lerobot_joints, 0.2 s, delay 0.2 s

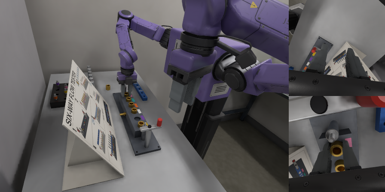R joints 112 48 58 132 -66 -82 18, 358 -144 66, 0 0 -100, -100 8 0, 27. L joints 157 70 51 112 -12 -134 17, 400 331 330, 0 0 -100, 95 31 0, 41. Torso joints 763. Base. Camera 631 573 534, -40 -75 -53, -90 42 10
{"right_j1.pos": 112.4, "right_j2.pos": 48.3, "right_j3.pos": 57.6, "right_j4.pos": 132.2, "right_j5.pos": -65.7, "right_j6.pos": -81.7, "right_j7.pos": 17.5, "right_grip.pos": 29, "left_j1.pos": 156.7, "left_j2.pos": 70.0, "left_j3.pos": 51.4, "left_j4.pos": 112.2, "left_j5.pos": -12.1, "left_j6.pos": -134.1, "left_j7.pos": 16.7, "left_grip.pos": 43, "t1.pos": 763.4, "forward.pos": 0.0, "left.pos": 0.0, "turn_left.pos": 0.0}

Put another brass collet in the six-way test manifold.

{"right_j1.pos": 112.2, "right_j2.pos": 48.2, "right_j3.pos": 57.6, "right_j4.pos": 132.1, "right_j5.pos": -65.9, "right_j6.pos": -81.5, "right_j7.pos": 17.5, "right_grip.pos": 43, "left_j1.pos": 156.7, "left_j2.pos": 69.9, "left_j3.pos": 51.4, "left_j4.pos": 112.2, "left_j5.pos": -12.1, "left_j6.pos": -134.1, "left_j7.pos": 16.7, "left_grip.pos": 43, "t1.pos": 763.3, "forward.pos": 0.0, "left.pos": 0.0, "turn_left.pos": 0.0}
